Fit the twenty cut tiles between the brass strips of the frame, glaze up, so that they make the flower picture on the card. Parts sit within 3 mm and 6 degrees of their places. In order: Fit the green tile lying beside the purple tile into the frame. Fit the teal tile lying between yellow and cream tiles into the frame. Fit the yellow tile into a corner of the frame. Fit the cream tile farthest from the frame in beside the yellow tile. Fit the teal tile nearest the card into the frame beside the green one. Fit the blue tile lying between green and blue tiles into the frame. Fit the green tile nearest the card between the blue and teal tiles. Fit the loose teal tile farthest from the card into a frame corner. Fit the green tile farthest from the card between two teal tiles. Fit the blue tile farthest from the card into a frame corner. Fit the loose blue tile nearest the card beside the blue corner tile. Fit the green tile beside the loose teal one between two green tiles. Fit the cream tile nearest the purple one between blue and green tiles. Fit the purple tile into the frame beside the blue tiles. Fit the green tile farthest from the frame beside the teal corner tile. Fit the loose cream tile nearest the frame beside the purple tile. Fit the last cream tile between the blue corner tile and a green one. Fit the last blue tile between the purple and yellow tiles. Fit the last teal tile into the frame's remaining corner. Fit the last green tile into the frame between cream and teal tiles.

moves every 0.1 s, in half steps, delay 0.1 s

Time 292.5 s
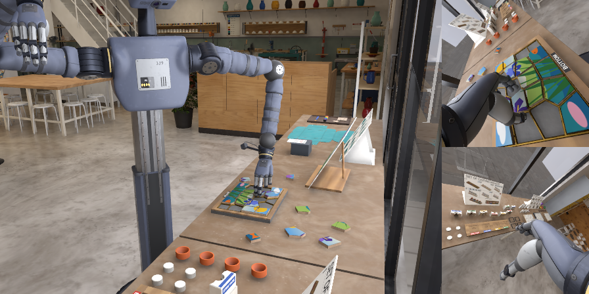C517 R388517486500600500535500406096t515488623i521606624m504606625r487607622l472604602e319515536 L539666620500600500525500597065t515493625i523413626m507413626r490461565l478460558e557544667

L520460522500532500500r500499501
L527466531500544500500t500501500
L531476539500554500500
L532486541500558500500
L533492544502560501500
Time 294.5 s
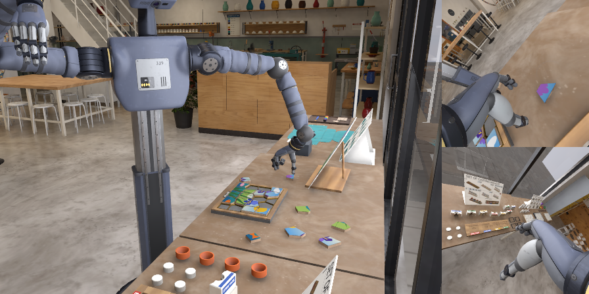C517 R388517486500600500535500406096t515488623i521606624m504606625r487607622l472604602e319515536 L574659663500600500571500429076t515499625i523408626m507407625r490460566l478460559e560541661

L533522539501558498500
L530522536501552498500
L523522530500544500500
L517522523500532500500
L510520514501520498500
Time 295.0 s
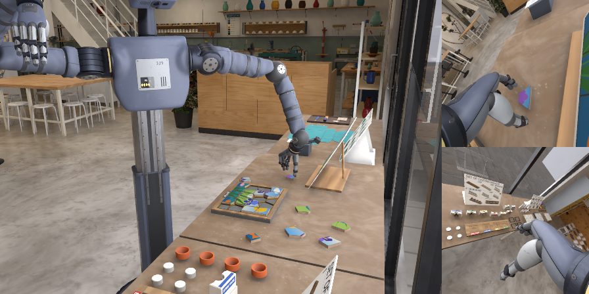C517 R388517486500600500535500406096t515488623i521606624m504606625r487607622l472604602e319515536 L582666673499600500528500404076t515499625i523408626m507407625r490460566l478460559e558546663

L506514506501510498500
L501506503
hold
hold
hold
L501514496
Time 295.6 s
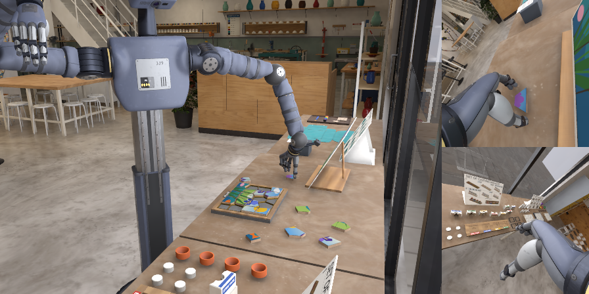C517 R388517486500600500535500406096t515488623i521606624m504606625r487607622l472604602e319515536 L582668674500600500524500403076t515499625i523408626m507407625r490460566l478460559e558548663

L502526494
L501524496
L500514500
L500506500
hold
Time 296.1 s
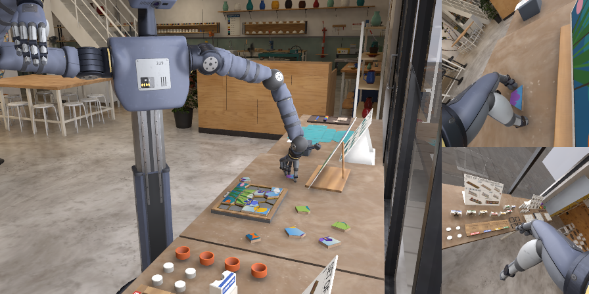C517 R388517486500600500535500406096t515488623i521606624m504606625r487607622l472604602e319515536 L583672673500600500524500403076t515499625i523408626m507407625r490460566l478460559e556554664

hold
Lt500497500i500502500m500504500
Lt500489500i500509500m500512500
Lt500489500i500510500m500512500
Lt500490500i500509500m500511500
Lt500492500m500505500
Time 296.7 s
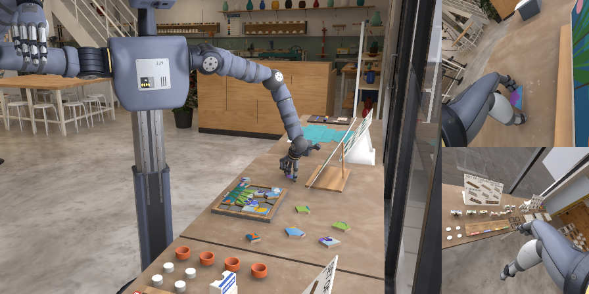C517 R388517486500600500535500406096t515488623i521606624m504606625r487607622l472604602e319515536 L583672673500600500524500403056t515489625i523417626m507419626r490460566l478460559e556554664

Lt500502500i500504500m500501500
Lt500501499i500501499m500502499
Lt500495499i500502499m500504499r500500498l501500499
Lt501491499r500500497l501500497
Li500503500m500504500
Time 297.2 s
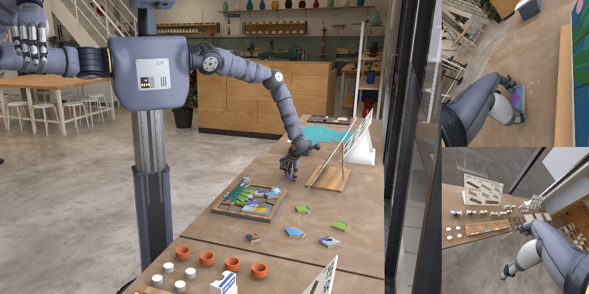C517 R388517486500600500535500406096t515488623i521606624m504606625r487607622l472604602e319515536 L583672673500600500524500403052t515488624i523420625m507422625r490459565l479460558e556554664

Li500504500m499505499r500500497l500500498
Lt500494500i500505500m500504499r500500497l500500498
Li500505500m500504500l500500498
Lt500497500i500503500m500502500
Lt500501500i500499500m500499500r500500501l500500501
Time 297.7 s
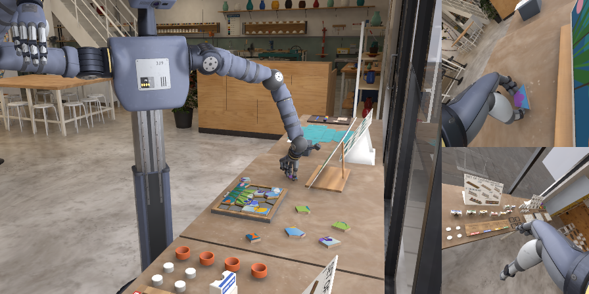C517 R388517486500600500535500406096t515488623i521606624m504606625r487607622l472604602e319515536 L583672673500600500524500403038t515480624i524425625m506429625r491460561l479460554e556554664

Lt500503500i500497500m500497500
Lt500504500i500496500m500495500
Lt500507500i500494500m500492500r500500501l500500501
Lt500514500i500486500m500484500r500500502l500500502
Lt500514501m500485501
Li500492500r500500502l500500502
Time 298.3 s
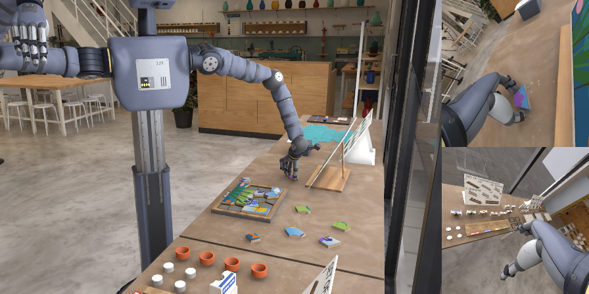C517 R388517486500600500535500406096t515488623i521606624m504606625r487607622l472604602e319515536 L583672673500600500524500403063t515492624i524412626m506414625r491460563l478460557e556554664

Lt500504500r499500502
Ll500500501
L500498500l500500501
L500492500r500500501
L500482500
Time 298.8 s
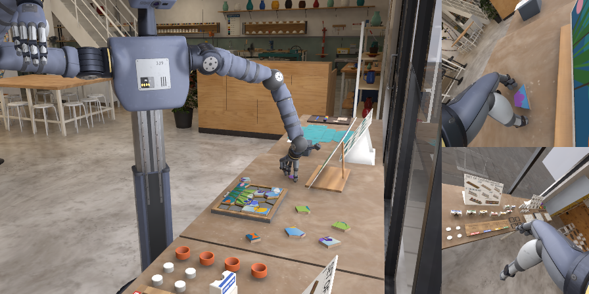C517 R388517486500600500535500406096t515488623i521606624m504606625r487607622l472604602e319515536 L583672673500600500524500403075t515498624i524408626m506408626r490460565l478460559e556554664

L502468501
L500456500
L500456500
L500464500
L500480500
